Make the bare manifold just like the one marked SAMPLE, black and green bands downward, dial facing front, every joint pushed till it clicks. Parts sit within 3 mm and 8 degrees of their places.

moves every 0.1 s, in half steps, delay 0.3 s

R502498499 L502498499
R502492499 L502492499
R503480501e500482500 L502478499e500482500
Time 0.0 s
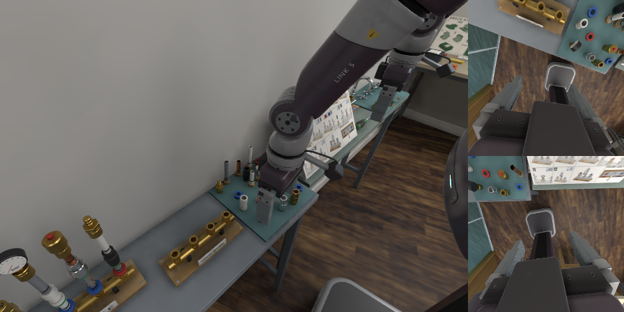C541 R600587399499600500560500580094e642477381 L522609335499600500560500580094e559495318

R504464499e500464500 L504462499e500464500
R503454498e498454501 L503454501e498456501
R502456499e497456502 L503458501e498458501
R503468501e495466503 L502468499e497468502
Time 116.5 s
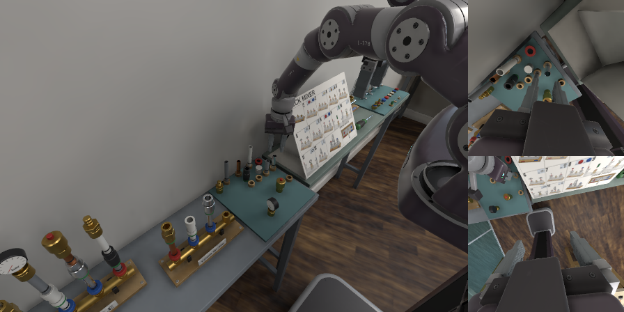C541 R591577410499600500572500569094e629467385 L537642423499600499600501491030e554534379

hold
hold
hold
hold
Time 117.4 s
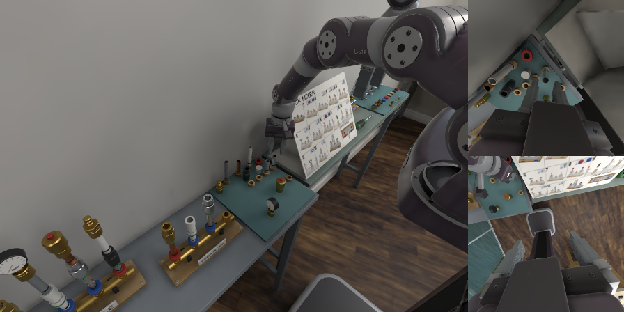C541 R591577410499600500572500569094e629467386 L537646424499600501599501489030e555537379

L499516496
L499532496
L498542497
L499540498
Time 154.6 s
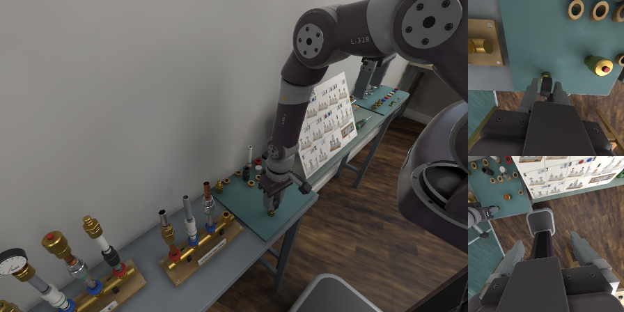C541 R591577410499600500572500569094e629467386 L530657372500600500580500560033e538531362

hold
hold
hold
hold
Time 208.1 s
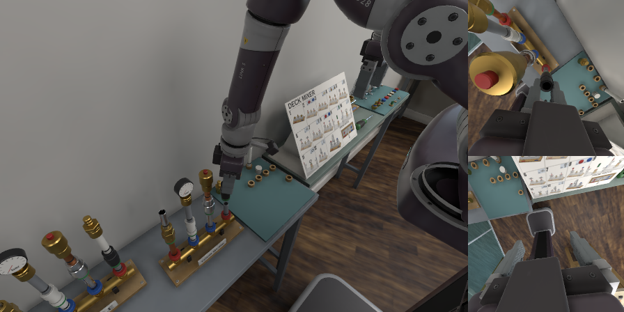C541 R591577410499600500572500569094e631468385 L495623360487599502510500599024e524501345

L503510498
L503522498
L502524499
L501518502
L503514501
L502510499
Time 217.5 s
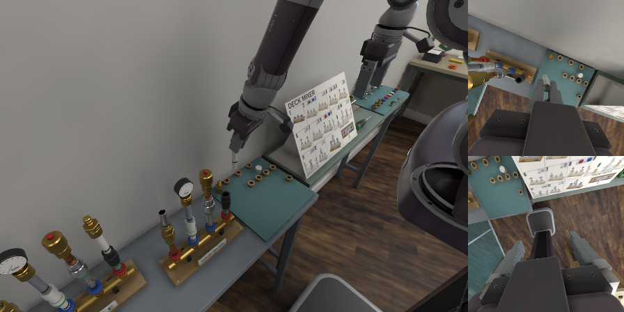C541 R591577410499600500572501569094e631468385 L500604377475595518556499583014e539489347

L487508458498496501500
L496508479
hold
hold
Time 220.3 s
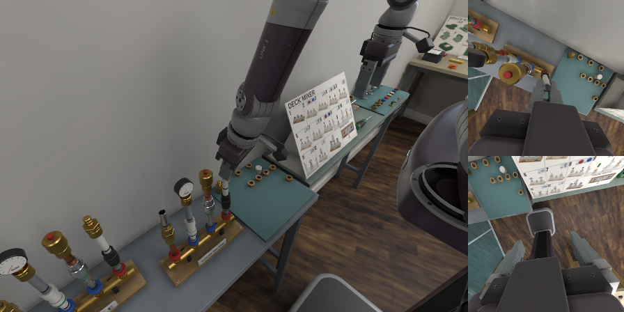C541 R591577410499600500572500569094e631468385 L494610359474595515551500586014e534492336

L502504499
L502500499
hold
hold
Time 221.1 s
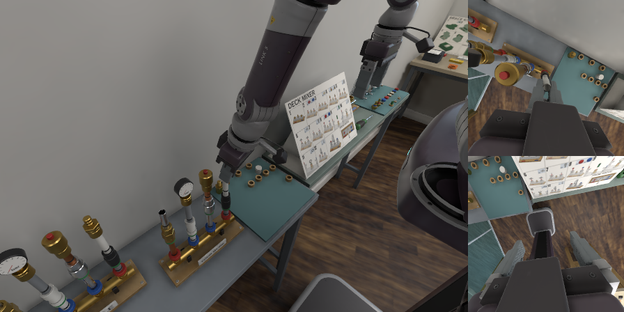C541 R591577410499600500572500569094e631468385 L494612359474595515551500586014e534494336

L503516498
hold
hold
L501516497499500496500
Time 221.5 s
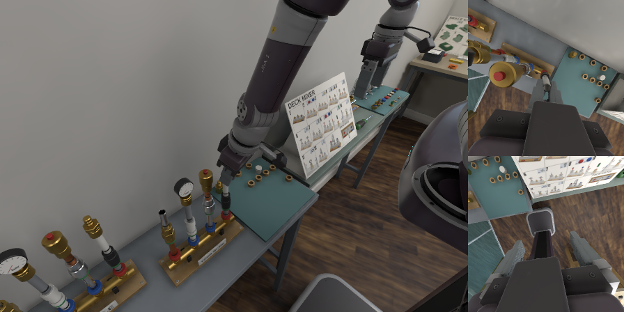C541 R592577410499600500572501569094e630468385 L494615359474595516551500586014e535497335

hold
L502516499
hold
hold
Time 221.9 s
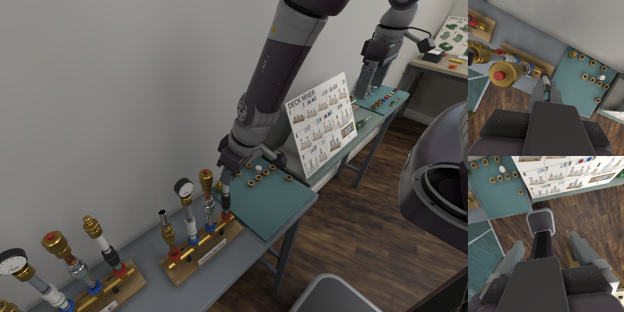C541 R591577410499600500572501569094e630468385 L494615359474595516552500586014e535497335

L502508499
L502498499
L502494499
L503492498
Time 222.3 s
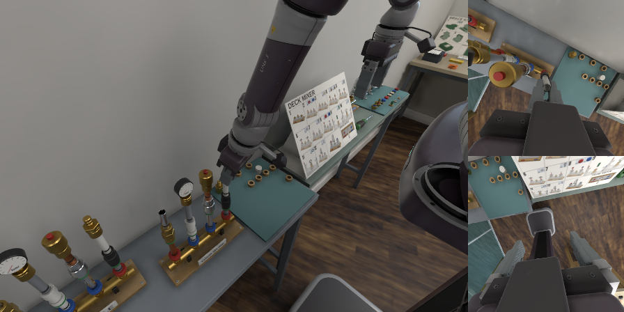C541 R592577410499600500572501569094e630468385 L494615360474595516551500586014e534497336

hold
hold
hold
L504490499
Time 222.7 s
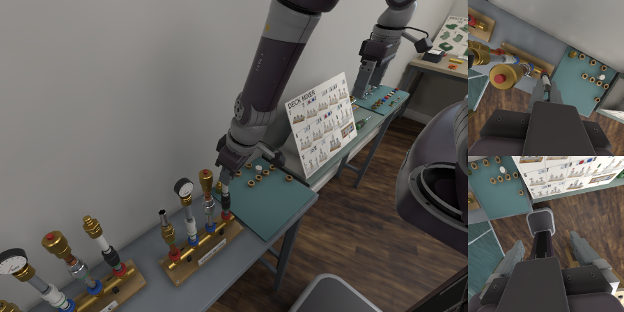C541 R590577410500600500572500569094e631468385 L494615360475596516552499586014e533496336

hold
hold
L506490498501500502513
hold
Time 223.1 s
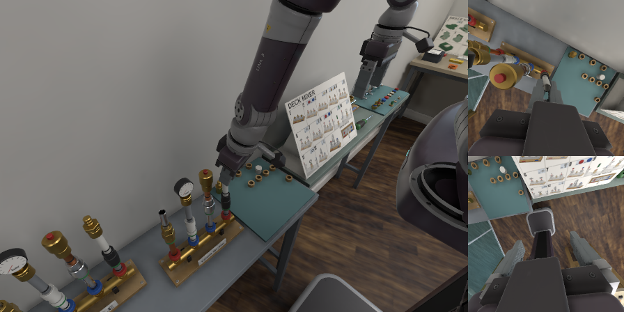C541 R591577410499600500572500569094e631468385 L494615360475596516552499586014e533496336

hold
hold
L502500499
L500478500
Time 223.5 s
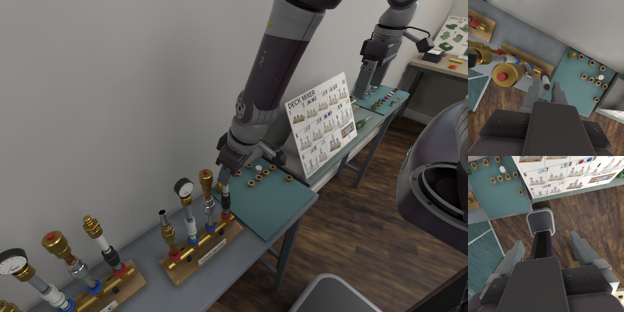C541 R591577410499600500572500569094e631468385 L494613359474595516552499586027e534495336

L502456503
L517454530496502498500
L531468558495504496500
L543494580496508493500
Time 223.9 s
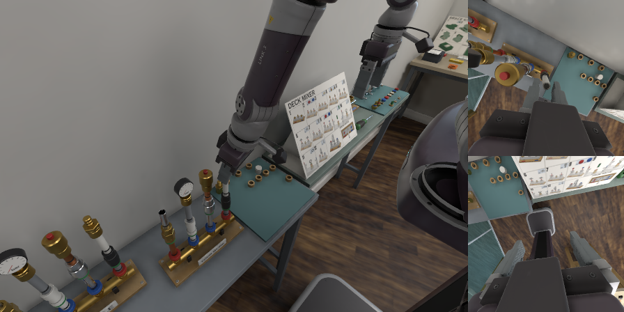C541 R591577410499600500572500569094e631468385 L494611360475595516552499586027e534494336

L548518591495510492513
L546534592493510490500
L546542592493510490500
L547546586495510492500
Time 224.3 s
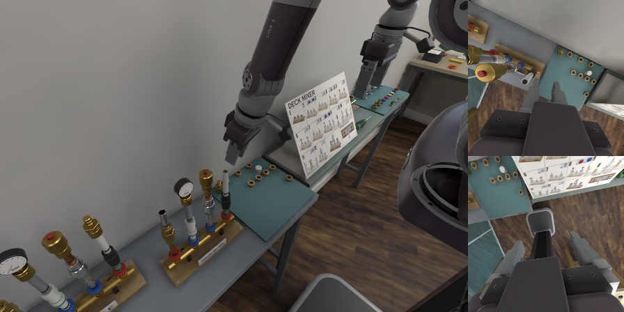C541 R591577410499600500572500569094e631468385 L500606372478597514555500584027e536488343

L546550585495510492500
L545554583495510492500
L541558581496510491500
L539564577496510491500
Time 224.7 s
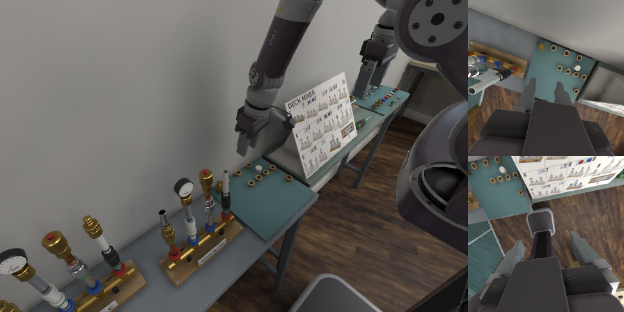C541 R591577410499600500572500569094e631468385 L509615391485598509560501580040e539496358

L535568572496510493500
L534576566496510493500
L531582558496510491500
L525586546496508491500
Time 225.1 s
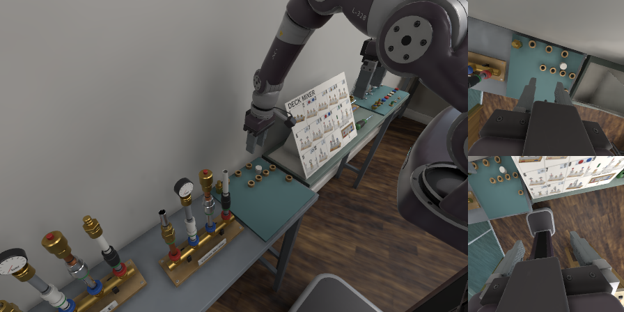C541 R591577410499600500572500569094e631468385 L516626406491599506565501576040e542511370

L518582531496508493500
L511568517
L506552506502504499500
L503528501
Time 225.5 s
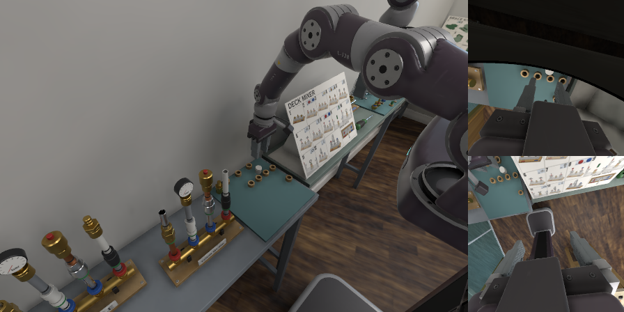C541 R591577410499600500572500569094e631468385 L522643419498600501570501572040e544532378

hold
hold
hold
L501498497
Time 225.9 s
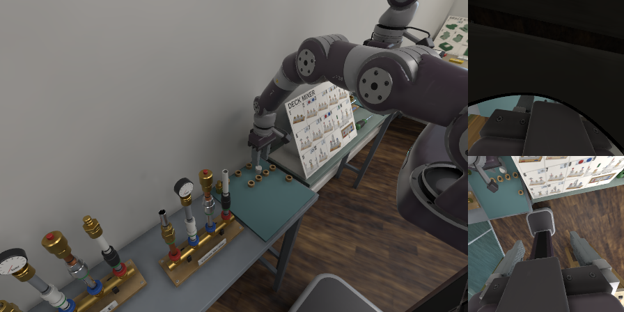C541 R591577410499600500572500569094e631468385 L523654421499600501572500569040e545545379

hold
L501508497
L498526497
L498540494
L498546497500500500500
L501542497
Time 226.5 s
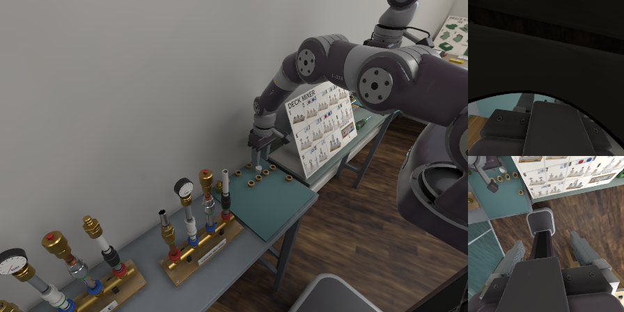C541 R591577410499600500572500569094e631468385 L523654421499600501572500570040e545546379

L501532497
L502518499
hold
hold
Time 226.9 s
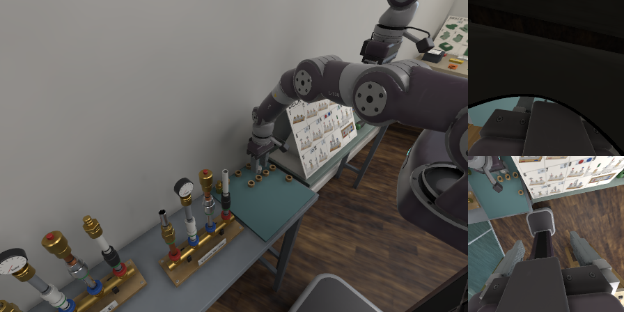C541 R591577410499600500572500569094e631468385 L523664421500600500572500570040e545557377

hold
hold
L499498498500500500460
hold
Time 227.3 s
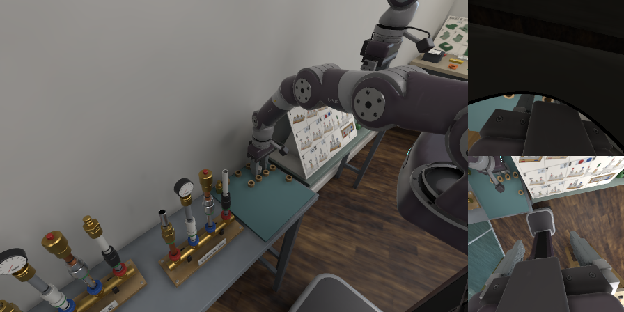C541 R591577410499600500572500569094e631468385 L523667421499600501572500570040e546560377

L501498497
hold
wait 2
L501472497
L499442496
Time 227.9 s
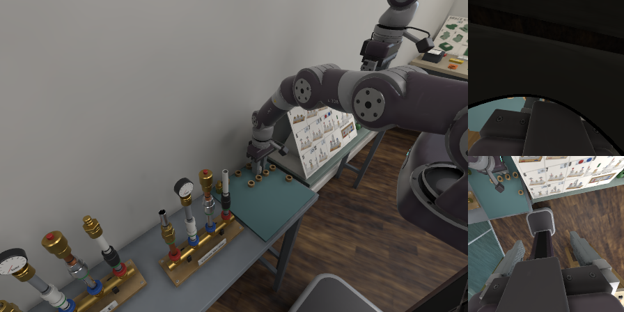C541 R591577410499600500572500569094e631468385 L523667421499600501572500570024e546560377

L492412488500506500500
L485400474499514498500
L476394460499518498500
L469400449497520499500
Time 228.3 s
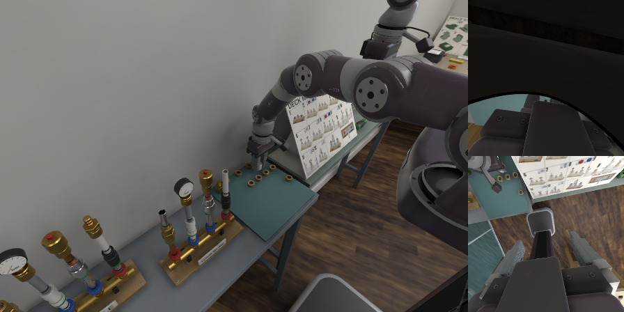C541 R591577410499600500572500569094e631468385 L522661421499600501572500569024e545553378

L463406440497520499500
L460412435497520499500
L455416431498520501500
L455420427497520499500
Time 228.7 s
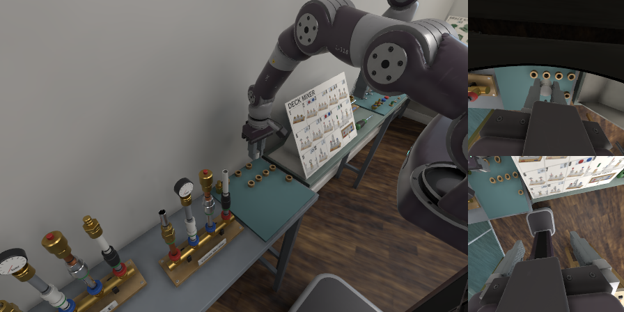C541 R591577410499600500572501569094e631468385 L517639412499600501581500559024e541529375

L452424424497520499500
L451426422497522499500
L448430421498522501500
L447434420498520501500
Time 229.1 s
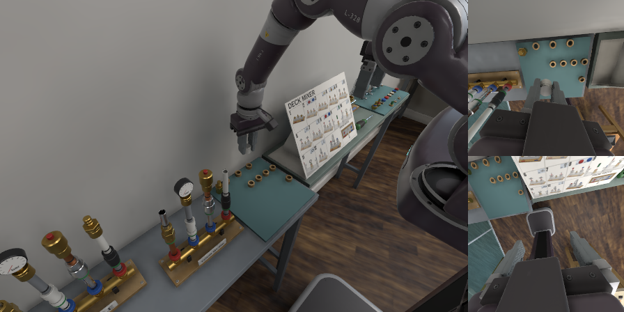C541 R591577410499600500572501569094e631468385 L508622398499600501588500547024e536512366

L446438418498520501500
L447440415499520498500
L446444414499520498500
L445446412498520501500
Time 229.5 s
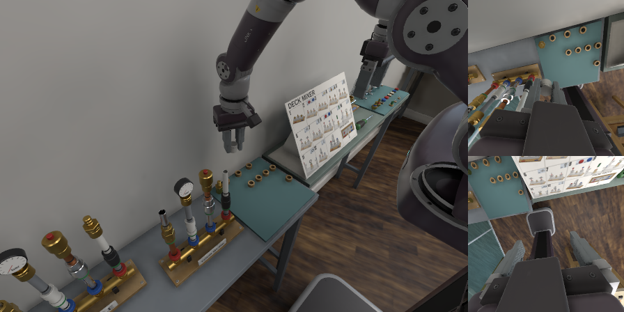C541 R591577410499600500572501569094e631468385 L497608382499600501594501533024e532499353

L442450411498522501500
L441454410498522501500
L440462408498520501500
L439470406498520501500
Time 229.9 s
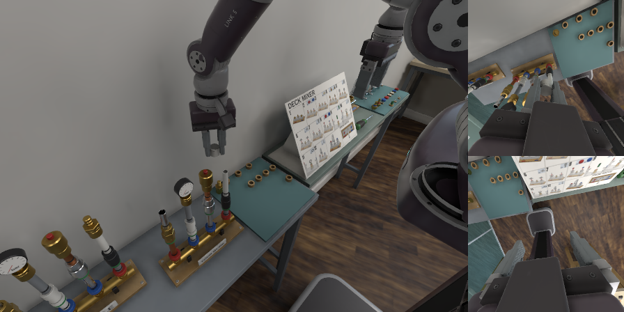C541 R591577410499600500572501569094e631468385 L485597364499600501598501519024e529491340

L438480405498520501500
L440494405498520501500
L447520415498520501500
L457542430498518501500
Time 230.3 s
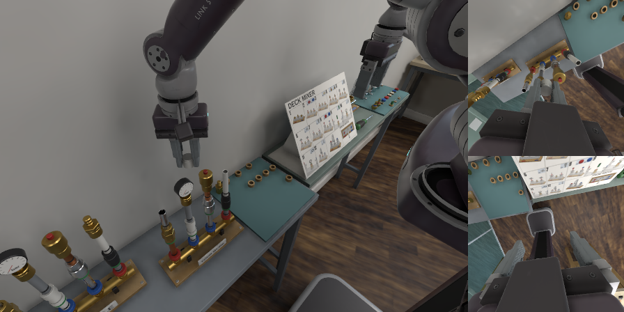C541 R591577410499600500572501569094e631468385 L472590346500600501600500504024e525489329

L473550455498512501500
L489546479
L498526494499502503500
hold
